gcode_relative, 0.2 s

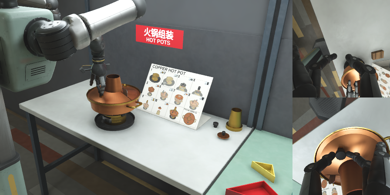R 442 -19 224, 0 1 -100, 43 90 1, 26, tips 0 -24 144, 23 92 138, 0 19 145, -23 91 139. L 461 329 324, 1 0 -100, 96 -29 1, 21, tips 0 20 145, 23 -102 129, 0 -19 146, -23 -103 129. Base. Camera -436 -990 748, 73 56 -40, 61 -79 1

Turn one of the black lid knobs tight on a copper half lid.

T1 G91 G1 X-0.4 Y0.0 Z0.2 A0.0 B0.1 C21.2 S27.5
T1 M100 (thumb) 0.0 -1.5 0.2
T1 M100 (middle) 0.0 2.7 0.9
T2 G91 G1 X0.0 Y0.0 Z0.0 A0.0 B0.0 C0.0 S21.7
